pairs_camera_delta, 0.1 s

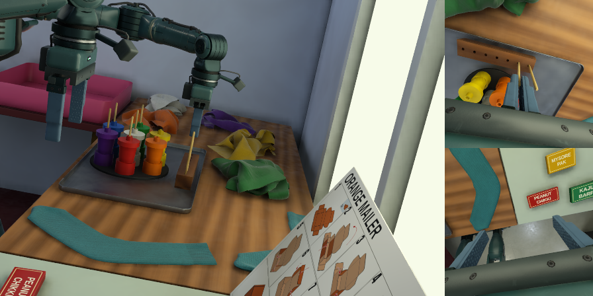R -243 -38 934, -18 95 27, -4 27 -96, 110. L -68 -41 1469, -20 94 29, -3 29 -96, 4. Base. Camera 1292, 18 -95 -27

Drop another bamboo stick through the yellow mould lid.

L: position x=+1 y=-3 z=-1 grip=-4 | base forward=+0 left=+0 turn_left=+0.0
